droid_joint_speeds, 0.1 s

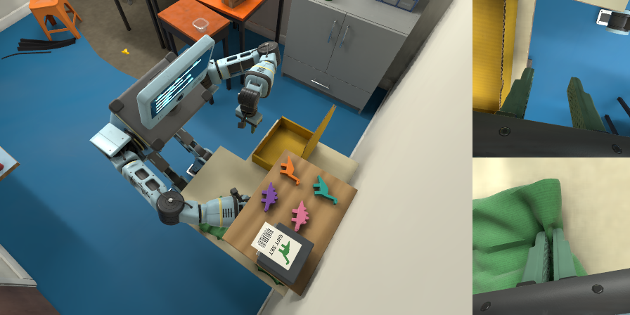R joints 130 14 -107 59 -57 108 -136, 535 -130 781, -59 -8 -80, -4 100 -7, 7. L joints 142 50 -85 126 -71 97 -12, 406 199 902, 0 0 -100, -100 0 0, 40. Torso joints 256. Base. Camera 801 -372 1936, -30 35 -89, 80 60 -3

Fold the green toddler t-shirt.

[0.00, 0.00, 0.00, 0.00, 0.00, 0.00, 0.00, 0.96, 0.00, 0.00, 0.00, 0.00, 0.00, 0.00, 0.00, 0.64, 0.000, 0.000, 0.000, 0.00]
